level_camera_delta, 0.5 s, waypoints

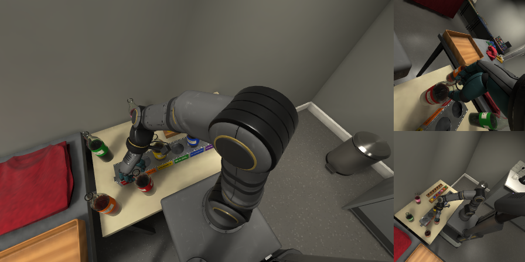R -198 543 197, 1 100 0, -70 0 -71, 27, tips 13 19 104, 18 59 105, 3 58 105. Base. Camera 733, 0 83 56, 100 0 0

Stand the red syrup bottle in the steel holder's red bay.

R501505499500500500479t500501500i500492500m500497499 B500500500
